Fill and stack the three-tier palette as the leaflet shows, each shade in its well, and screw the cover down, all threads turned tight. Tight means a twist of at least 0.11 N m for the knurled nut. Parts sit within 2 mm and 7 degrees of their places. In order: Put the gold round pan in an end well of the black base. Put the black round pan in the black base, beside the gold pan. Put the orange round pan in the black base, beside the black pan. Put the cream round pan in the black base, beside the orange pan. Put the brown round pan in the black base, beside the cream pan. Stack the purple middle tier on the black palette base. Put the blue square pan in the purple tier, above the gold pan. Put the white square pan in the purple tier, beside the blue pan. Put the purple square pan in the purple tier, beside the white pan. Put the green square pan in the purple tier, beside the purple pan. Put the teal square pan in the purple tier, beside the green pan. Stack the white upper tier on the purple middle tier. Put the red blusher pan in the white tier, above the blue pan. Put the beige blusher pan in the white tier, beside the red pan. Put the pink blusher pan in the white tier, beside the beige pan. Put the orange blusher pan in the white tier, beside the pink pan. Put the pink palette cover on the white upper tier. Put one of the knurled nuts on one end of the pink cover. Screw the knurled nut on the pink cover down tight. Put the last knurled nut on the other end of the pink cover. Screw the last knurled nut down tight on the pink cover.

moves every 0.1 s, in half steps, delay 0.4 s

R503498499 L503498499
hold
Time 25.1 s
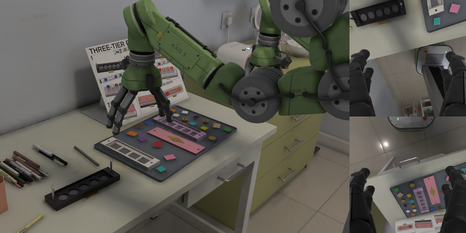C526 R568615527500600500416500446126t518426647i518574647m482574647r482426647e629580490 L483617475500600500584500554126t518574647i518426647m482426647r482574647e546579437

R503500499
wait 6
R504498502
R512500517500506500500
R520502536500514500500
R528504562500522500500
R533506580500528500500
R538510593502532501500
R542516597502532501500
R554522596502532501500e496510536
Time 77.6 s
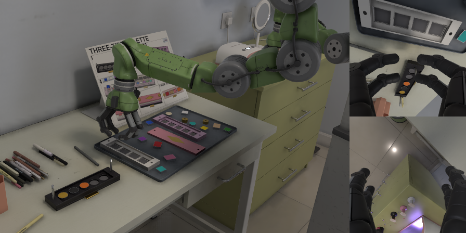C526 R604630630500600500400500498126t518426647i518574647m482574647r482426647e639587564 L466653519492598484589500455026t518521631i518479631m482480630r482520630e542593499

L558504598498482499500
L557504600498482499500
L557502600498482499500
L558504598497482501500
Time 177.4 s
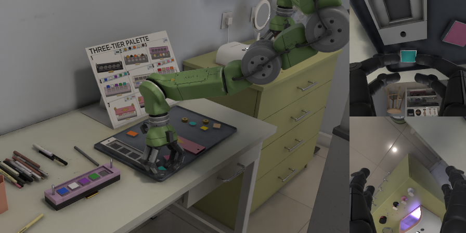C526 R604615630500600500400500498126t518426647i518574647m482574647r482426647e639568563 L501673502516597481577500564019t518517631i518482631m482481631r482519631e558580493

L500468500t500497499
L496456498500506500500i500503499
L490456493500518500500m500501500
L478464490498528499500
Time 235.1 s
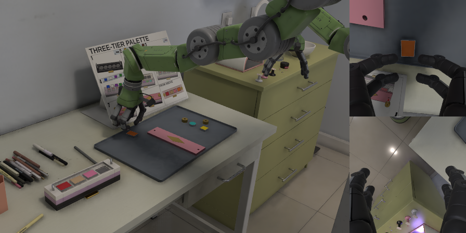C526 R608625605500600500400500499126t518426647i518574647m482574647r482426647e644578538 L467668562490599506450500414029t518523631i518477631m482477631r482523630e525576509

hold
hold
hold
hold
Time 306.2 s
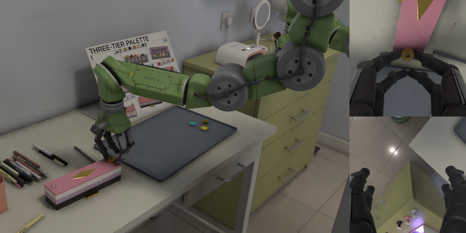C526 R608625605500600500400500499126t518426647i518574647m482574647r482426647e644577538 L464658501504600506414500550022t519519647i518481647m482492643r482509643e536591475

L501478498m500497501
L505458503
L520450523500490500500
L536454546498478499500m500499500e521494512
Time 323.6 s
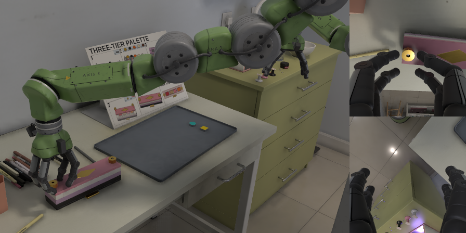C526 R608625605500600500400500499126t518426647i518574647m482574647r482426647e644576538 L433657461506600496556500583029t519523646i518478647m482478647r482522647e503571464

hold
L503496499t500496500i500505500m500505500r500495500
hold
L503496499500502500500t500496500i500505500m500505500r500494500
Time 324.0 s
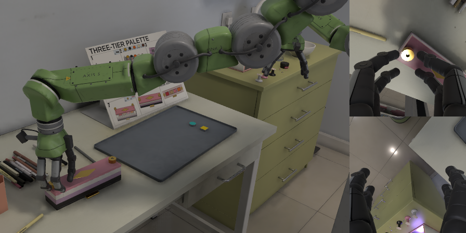C526 R608625605500600500400500499126t518426647i518574647m482574647r482426647e644576538 L434657463507600499518500598029t519523646i518478647m482478647r482522647e503571464

L503498499500504500500t500496500i500505500m500505500r500495500
L503498499500508500500t500496500
L504498497500512500500t500499500i500504499m500503499r500496499
L504498497500522500500t500494497i500512495m500509496r500490496
L503498495499536502500t500489495i500519492m500516493r500484492
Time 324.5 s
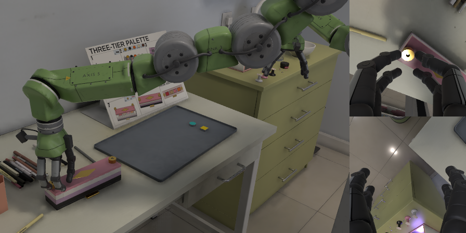C526 R608625605500600500400500499126t518426647i518574647m482574647r482426647e644576538 L433657463507600499520500598020t519518646i518482647m482482647r482517647e503570464

L499498493499558502500t500487495i500520491m500516493r500484492
L498496490500578500500t500486495i500521491r500489495
L494496490500598500500
L491496491500612500500
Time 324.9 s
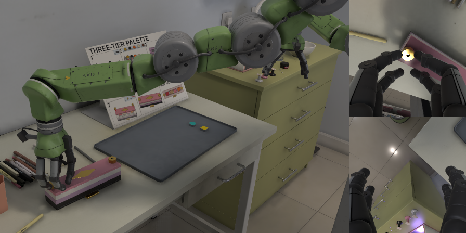C526 R608625605500600500400500499126t518426647i518574647m482574647r482426647e644576538 L433657462507600498532500595017t519517646i518484647m482490644r482509645e503571464

L488496492500620500500
L486496496500624500500
L485496499502624501500
L486496502502622501500
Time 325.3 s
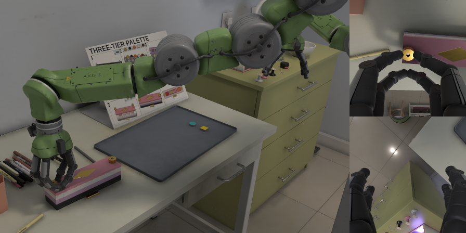C526 R608625605500600500400500499126t518426647i518574647m482574647r482426647e644576538 L432657460504600494580500560015t519516646i518485646m482494643r482505643e504573464

L488496507500622500500
L489496510499622502500
L491496514501622503500
L495496515502622501500
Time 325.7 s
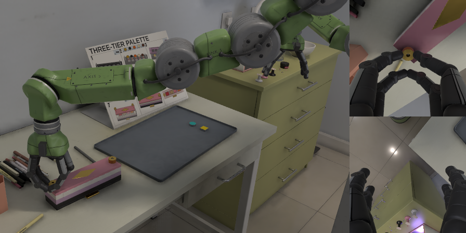C526 R608625605500600500400500499126t518426647i518574647m482574647r482426647e644576538 L428657459499600494597500476015t519516646i518484646m482494643r482505643e504575464

L497496516500622500500e500506500
L501496516500622500500
L506496516500622500500
L508496515500624500500
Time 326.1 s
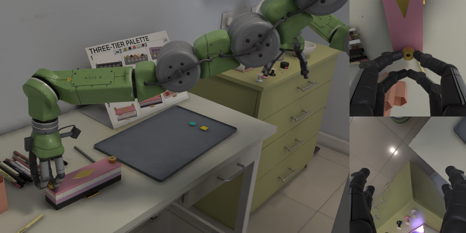C526 R608625605500600500400500499126t518426647i518574647m482574647r482426647e644576538 L426657461494600496553500415015t519516646i518485646m482494643r482505643e505576464

L513496515500622500500
L515496511502622501500
L516496508502622501500
L518496504500620500500
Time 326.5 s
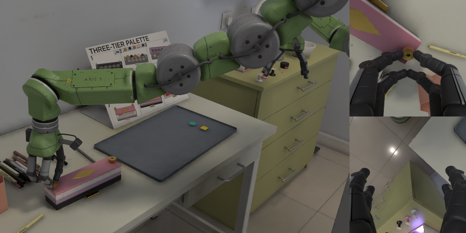C526 R608625605500600500400500499126t518426647i518574647m482574647r482426647e644576538 L425657465494600502468500405015t519516646i518485646m482494643r482505643e505578464

L519496502500608500500
L515496501500590500500
L509496500500554500500
L504496500
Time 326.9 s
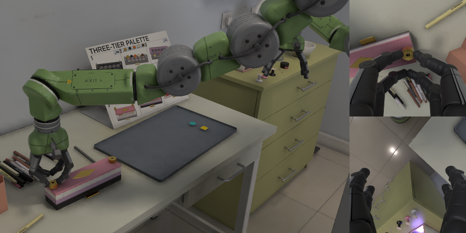C526 R608625605500600500400500499126t518426647i518574647m482574647r482426647e644576538 L428657468498600507403500474015t519516646i518484647m482494643r482505643e505578464

hold
hold
hold
hold
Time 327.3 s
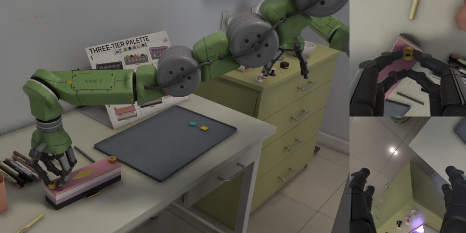C526 R608625605500600500400500499126t518426647i518574647m482574647r482426647e644576538 L430657468502600506403500526015t519516646i518484647m482494643r482505643e505579464

L504494502
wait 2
Lt499490495i501517493m500507497r500493497
Lt499497498i500511495m500505498r500495498
Lm500506498r500494498
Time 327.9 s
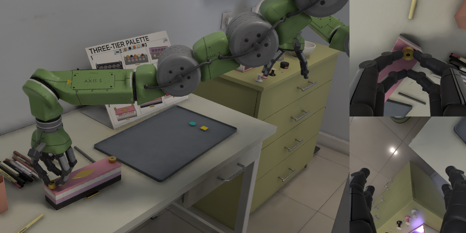C526 R608625605500600500400500499126t518426647i518574647m482574647r482426647e644576538 L430657468502600506404500526015t519516646i518485646m482494643r482505643e505579464

L502502501500496500500t500499500i500506498m500501500r500499500
L499502502502486501500t500506501i500496500m500492502r500509502
L497502501502468501500t500511503i500489502m500485503r500516503
L495502502500448500500t500512503i500488502m500486503r500515503
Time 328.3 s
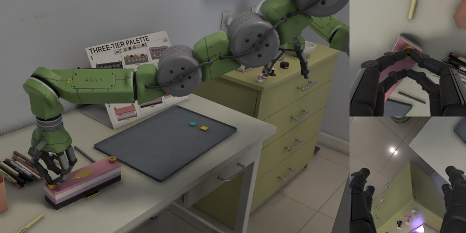C526 R608625605500600500400500499126t518426647i518574647m482574647r482426647e644576538 L430656468502600506404500526006t519511644i518489645m482493643r482505643e505579464

L492502498500420500500t500509502i500488502
L486496496500396500500t500503500i500495500
L490496493500384500500i500499500r500502500
L489496490500384500500t500499500
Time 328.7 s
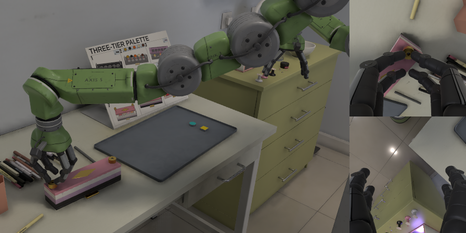C526 R608625605500600500400500499126t518426647i518574647m482574647r482426647e644576538 L430656468501600507401500511018t518518646i518484645m482484646r482516646e505578465

Re499498502 L493498488500382500500e500502500
L493498486499382502500e500502500
L496498485499382502500e502500501
L501498483500382500500
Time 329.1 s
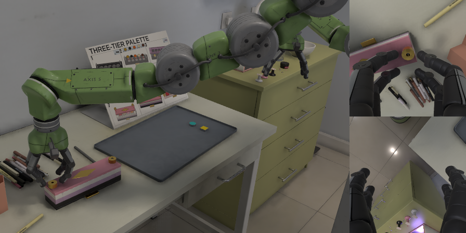C526 R608625605500600500400500499126t518426647i518574647m482574647r482426647e644576538 L426657467496600505419500441030t518523647i518477646m482478647r482522647e504577464

L506498483500384500500
L508498484500384500500
L511498485500382500500
L513496486500382500500
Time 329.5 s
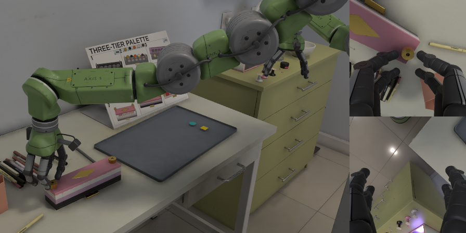C526 R608625605500600500400500499126t518426647i518574647m482574647r482426647e644576538 L425657464493600501491500400029t518522647i518477646m482478647r482522647e504577464

L516498490500382500500
L519498493500382500500
L520498496500382500500
L520496500500384500500e497494501
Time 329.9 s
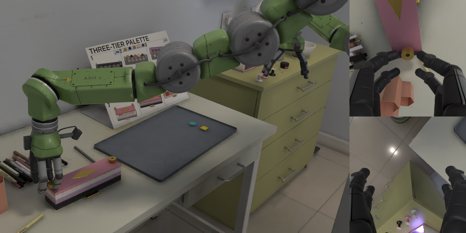C526 R608625605500600500400500499126t518426647i518574647m482574647r482426647e644576538 L426657461495600496561500421029t518522647i518477646m482478647r482523647e504576464

L519496502500382500500e497496501
L519498507500384500500
L515498509500382500500
L515498511500384500500
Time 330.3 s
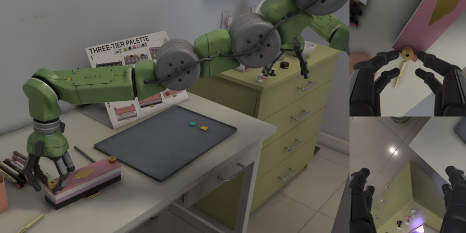C526 R608625605500600500400500499126t518426647i518574647m482574647r482426647e644576538 L429657460500600494600500493029t518522647i518477646m482478647r482523647e504575464

L512496512500396500500
L510498511500416500500
L506498507500450500500
hold
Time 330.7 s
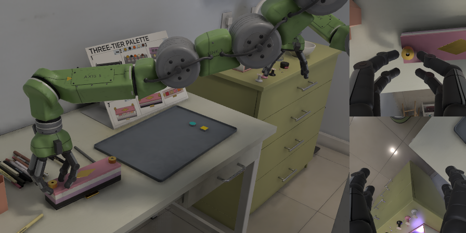C526 R608625605500600500400500499126t518426647i518574647m482574647r482426647e644576538 L432657461505600496563500578029t518522647i518477646m482478647r482523647e504572464

hold
L503498499500500500500
hold
hold
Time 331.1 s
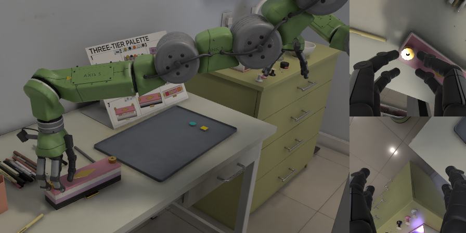C526 R608625605500600500400500499126t518426647i518574647m482574647r482426647e644576538 L433657463507600499518500598029t518522647i518477646m482478647r482523647e503571464

Lt500497500i500502500m500503500r500497500
L502496501500502500500t500495500i500505500m500506500r500495500
Lt500495500r500495500
L501496498500504500500t500495500i500505500m500506500r500495500
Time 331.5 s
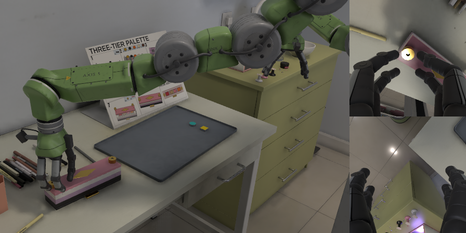C526 R608625605500600500400500499126t518426647i518574647m482574647r482426647e644576538 L433657463507600499518500598029t518522647i518477646m482478647r482522647e503570464

L503498499500506500500t500496500i500505500r500495500
L503498499500512500500t500497499i500504499m500504499r500496499
L502498496500522500500t500492497i500510496m500510496r500490496
L501498494500536500500t500488494i500518492m500517492r500484492
L500498491500558500500t500487494i500519492m500515492r500485493
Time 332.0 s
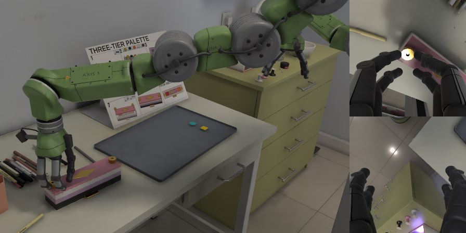C526 R608625605500600500400500499126t518426647i518574647m482574647r482426647e644576538 L433657463507600499520500598019t518517647i518482647m482484647r482517647e502570464

L498498490502578501500t500485494i500520492m500512494r500489495
L494498488502598501500
L490498489499612502500t500487495i500518493m500509496r500491496
L486498491499620502500t500492497i500511496m500503499r500497499
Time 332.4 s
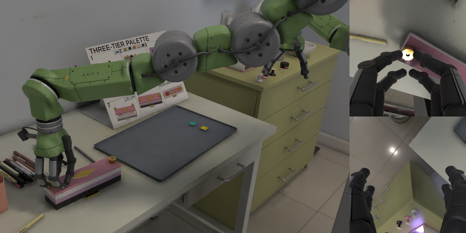C526 R608625605500600500400500499126t518426647i518574647m482574647r482426647e644576538 L433657462507600498535500594016t518516646i518484646m482494643r482507643e502570464

L486500496500622500500t500494498i500506498m500499501r500501501
L485500499500622500500
L486500502500624500500e504514502
L488500507500622500500
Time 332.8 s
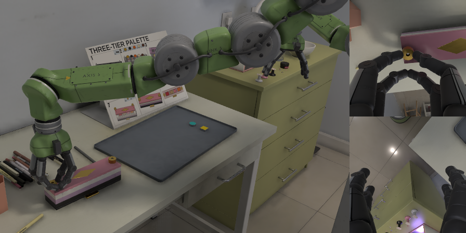C526 R608625605500600500400500499126t518426647i518574647m482574647r482426647e644576538 L431657460503600494586500552014t518515646i518485646m482495643r482506643e503573464

L489500510500622500500
L491500514499622502500
L495500515499622502500
L499500517500622500500
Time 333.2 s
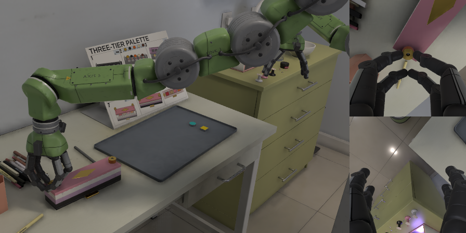C526 R608625605500600500400500499126t518426647i518574647m482574647r482426647e644576538 L427657460498600494594500467015t519516647i518485646m482493644r482508644e504575464

L500500518500624500500
L505500518500624500500
L510500516500622500500
L513500515502622501500
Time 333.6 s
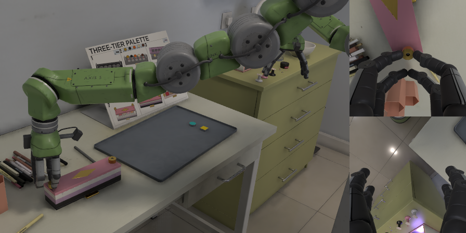C526 R608625605500600500400500499126t518426647i518574647m482574647r482426647e644576538 L425657462493600497534500406015t519516647i518484646m482493644r482508644e504577464

L515500511502624501500
L518500509500624500500
L520500505500620500500
L519500502500608500500
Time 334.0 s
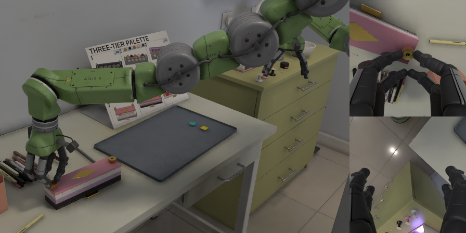C526 R608625605500600500400500499126t518426647i518574647m482574647r482426647e644576538 L425657466494600503449500414015t519516647i518484646m482493644r482508644e504577465

L516500499500588500500
L512500499500552500500
L507500499500520500500
L504500500
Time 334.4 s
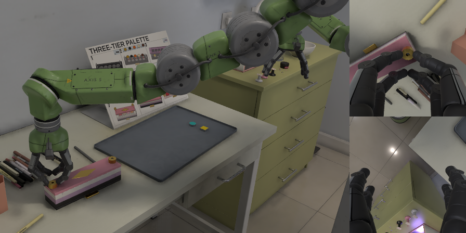C526 R608625605500600500400500499126t518426647i518574647m482574647r482426647e644576538 L428657468499600506401500485015t519515647i518484646m482493644r482508644e504578465

hold
Lt500495499i500506499
L503500499501492498500t500498500i500502500
L500500500501484498500t500501500i500499500m500499500r500501500
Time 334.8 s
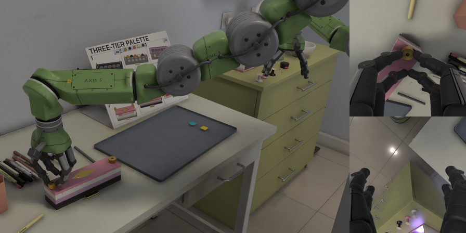C526 R608625605500600500400500499126t518426647i518574647m482574647r482426647e644576538 L430657468502600506404500527015t519515647i518484646m482493644r482508644e505578465

L498500499500468500500m500498500r500502500
L496500498500448500500t500502499i500498499m500497500r500503500
L492498498502418501500t500502500i500498500m500497500r500503500
L488498497499394502500t500506500i500494500m500492501r500508501
L487498494499382502500i500493501m500489502r500509502
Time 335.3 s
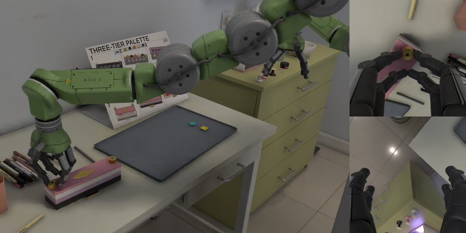C526 R608625605500600500400500499126t518426647i518574647m482574647r482426647e644576538 L430657468502600506402501520018t519516647i518483646m482493644r482508644e504577465

L489496490500382500500t500503500i500495500m500490502r500509502
L493496488500382500500i500499501m500493502r500506502
Re499498502 L493496486500382500500i500502500m500496501r500504501e500502500
L499500484500382500500
